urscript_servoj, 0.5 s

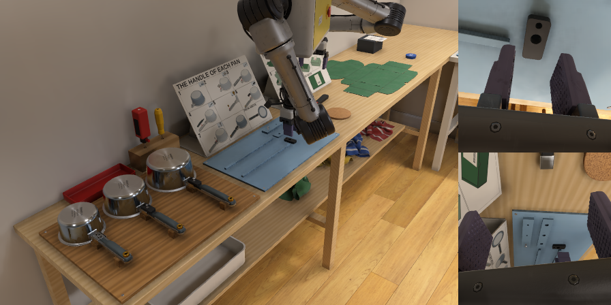R joints -67 18 46 133 57 -84 -105, 29 -464 182, 1 14 -99, -100 6 0, 94. L joints -28 1 -65 105 -24 -92 44, 20 -82 48, -1 0 -100, -30 -95 0, 37. Torso joints 591. Base. Camera -350 1415 865, 34 -79 -51, -93 -37 -4
servoj([-1.1619, 0.3159, 0.8103, 2.3251, 0.9942, -1.4661, -1.8260]) # right
rq_move(0) # right
servoj([-0.4843, 0.0106, -1.1346, 1.8346, -0.4256, -1.6087, 0.7644]) # left
rq_move(155) # left
set_torso([0.591])
set_base([0.000, 0.000, 0.0000])

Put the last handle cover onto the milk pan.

servoj([-0.4722, 0.0107, -1.1190, 1.7801, -0.4100, -1.5563, 0.7726]) # left
